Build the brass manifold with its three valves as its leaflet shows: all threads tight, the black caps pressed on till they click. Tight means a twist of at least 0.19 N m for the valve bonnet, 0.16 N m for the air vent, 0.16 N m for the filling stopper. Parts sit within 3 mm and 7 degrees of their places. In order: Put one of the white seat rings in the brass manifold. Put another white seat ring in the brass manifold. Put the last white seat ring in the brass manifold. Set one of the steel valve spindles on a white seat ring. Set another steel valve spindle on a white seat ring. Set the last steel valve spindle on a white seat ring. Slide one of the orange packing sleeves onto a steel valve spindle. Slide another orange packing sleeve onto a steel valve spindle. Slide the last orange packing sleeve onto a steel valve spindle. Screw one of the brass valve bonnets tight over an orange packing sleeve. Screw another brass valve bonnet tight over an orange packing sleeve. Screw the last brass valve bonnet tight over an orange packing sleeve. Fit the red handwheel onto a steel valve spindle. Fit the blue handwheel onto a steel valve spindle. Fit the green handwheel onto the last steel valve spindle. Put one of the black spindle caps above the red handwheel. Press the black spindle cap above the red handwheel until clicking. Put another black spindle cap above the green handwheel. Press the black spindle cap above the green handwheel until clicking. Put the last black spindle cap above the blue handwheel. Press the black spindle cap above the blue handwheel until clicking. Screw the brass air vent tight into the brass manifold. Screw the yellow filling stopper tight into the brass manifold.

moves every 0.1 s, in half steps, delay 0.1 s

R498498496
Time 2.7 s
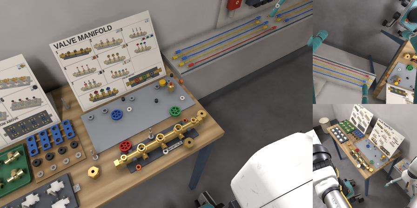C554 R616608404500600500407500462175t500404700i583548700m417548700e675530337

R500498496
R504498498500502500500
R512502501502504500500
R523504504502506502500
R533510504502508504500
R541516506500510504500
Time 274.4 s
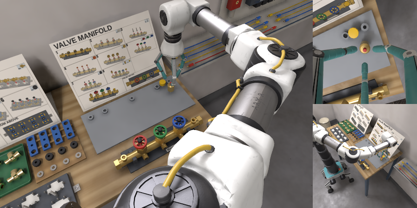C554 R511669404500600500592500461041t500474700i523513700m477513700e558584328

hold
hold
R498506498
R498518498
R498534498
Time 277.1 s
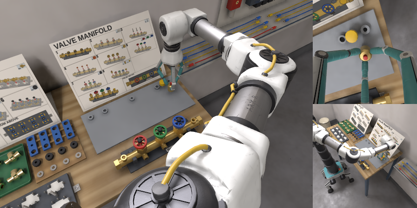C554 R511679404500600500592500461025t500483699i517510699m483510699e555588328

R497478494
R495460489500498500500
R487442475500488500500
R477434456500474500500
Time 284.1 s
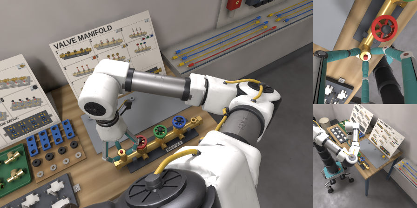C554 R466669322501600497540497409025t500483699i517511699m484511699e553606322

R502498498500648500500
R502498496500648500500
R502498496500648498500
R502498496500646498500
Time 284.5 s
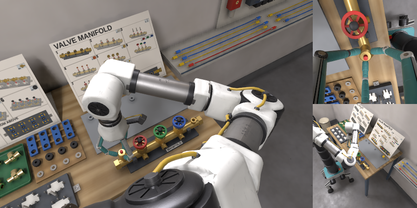C554 R467669322498600497461497408025t500483699i517511699m484511699e555609318

R501498494500646500500
R501498494500640500500t500509497i482492494m517490493
R501498494500606500500t500503499i494497498m506497498
R500498496500564500500t500499500i501500500m500501500
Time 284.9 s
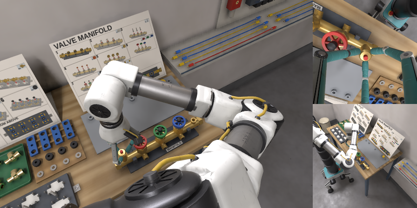C554 R467669321497600499407497462026t500483698i516511699m483511699e555614314

Ri501501500m499500500
Rt500498500i501501500m499500500
Rt500498500i501502500m498500500
Rt500497500i502502500m497501500
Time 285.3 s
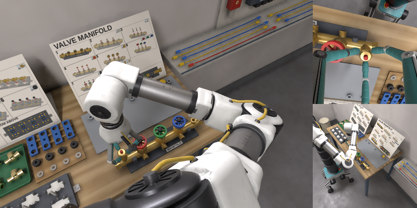C554 R467669321497600500402497481030t500480699i519512699m481513700e555616313

hold
Rt500497500i501500500
Rt500497501i501499500m499500500
Ri501499500
R500500498m500499500
Ri501500500
hold
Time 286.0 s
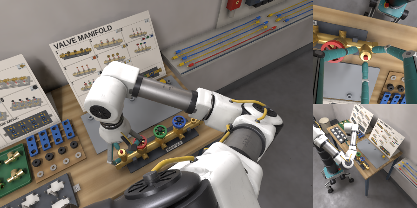C554 R467669321497600500402497481037t500475700i521513699m478513700e555616313

hold
R496492496502490496500
R491486495501472494500
R491486495501434494500
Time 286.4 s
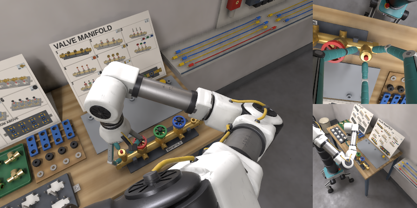C554 R467669321498600500402498478037t500475700i522513699m478513700e555616313

R494490497502398496500
R498494496502372498500
R500496496500360500500
R500498496500354500500
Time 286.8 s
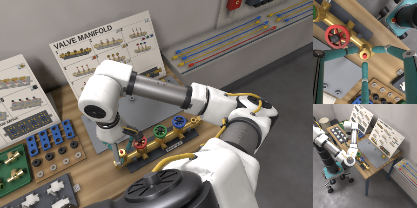C554 R467667321500600500427500431037t500475700i522513699m478513700e553613317

R500498498500352500500
R498498498500352500500
R498498498500352500500
R498498498500352500500
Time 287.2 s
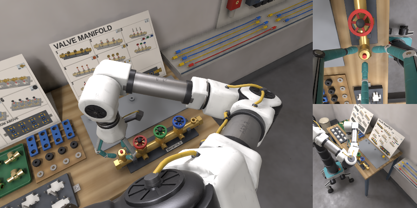C554 R467667321500600500500500400037t500475700i522513699m478513700e554608320

R500498496500352500500
R500496496500354500500
R500498496500354500500
R498498498500352500500
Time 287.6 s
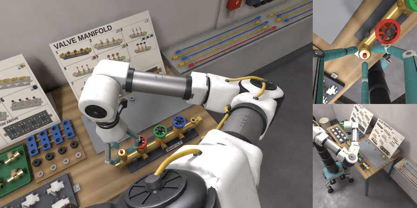C554 R467667321500600500572500431037t500475700i522513699m478513700e554604322

R498498498500352500500
R498498498500352500500
R500498498500352500500e511466509
R500498496500352500500
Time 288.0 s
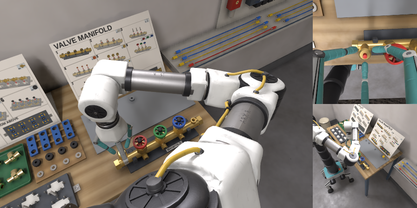C554 R467668321500600500600500505037t500475700i522513699m478513700e554600324

R500498496500352500500
R498498496500352500500
R498498498500352500500
R500498498500352500500
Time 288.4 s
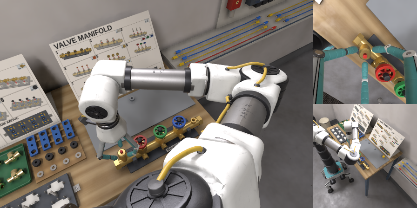C554 R467668321500600500565500576037t500475700i522513699m478513700e555596326

R500498498500358500500t500503500i498499500m503498500
R500504496500380500500t500505500i496498500m504497500
R498508496500410500500t500505500m504497500
R498508496500446500500t500505500i496498500m505497500
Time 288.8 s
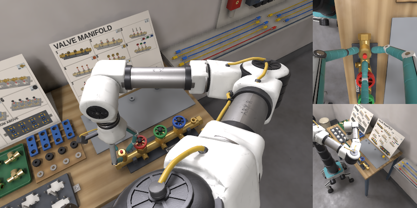C554 R467668321500600501496499600030t500479700i519511699m481510700e555593327

R498504498500472500500t500505500i496497500m501500500
Rt500502500i499499500m502500500
Rt500507497i493495497m511495496
Rt500513495i485490494m519490493
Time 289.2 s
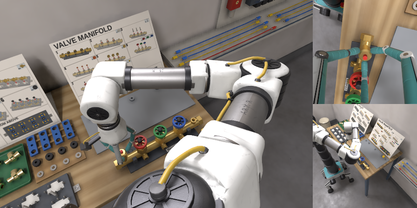C554 R467669321500600500478500598028t500481700i518511700m481510700e555593327

Rt500517494i480488492m524488491
R498498498500524500500t500512496i487492495m516493494
R498498498500566500500m516493495
R498498498500604500500
R498498498500628500500i485492495m516491494
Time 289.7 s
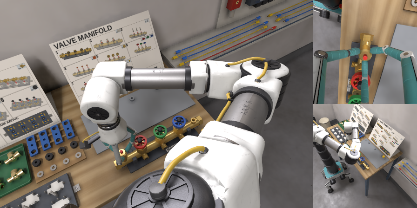C554 R467669321500600500490500599025t500482699i517510699m483510699e555593327

R498498498500638500500t500514496i482491494m517489494
R498498498500642500500t500512497i484493495m515490495
R498498498500642500500t500514496i482492494m517489494
R498498498500644500500t500512497i486493496m514491495
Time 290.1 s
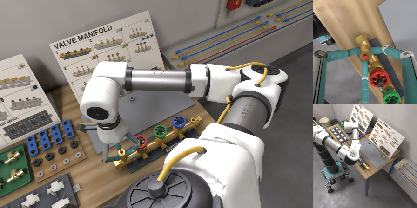C554 R467669321500600500558500581025t500481699i517510699m483509699e555596326

R500498498500644500500e507512487
R500498498500644500500i486493495
R500498498500642500500
R500498496500642500500
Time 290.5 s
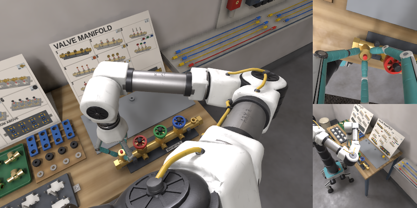C554 R466669321500600500599500516026t500481699i517510699m483509699e555599324

R500498496500642498500
R500498496500642498500
R500498496500644498500
R500498496500644500500
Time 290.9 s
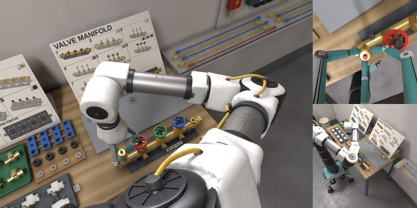C554 R466669321500600500581500442026t500481699i517510699m483509699e555603322

R500498496500644500500
R500498496500642500500t500514496i483493495m517490494
R500498496500642498500t500513496i484493495m515491494
R500498496500642498500t500514495i483492494m518489493
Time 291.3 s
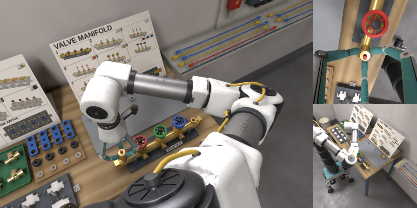C554 R466669321499600500516500401025t500481699i517510699m483509699e555607320

R500498496500642500500t500516495i481491493m520488492
R500496496500642500500t500517494i480490492m521488491
R499496494500644500500e500524480
R497496494500644500500
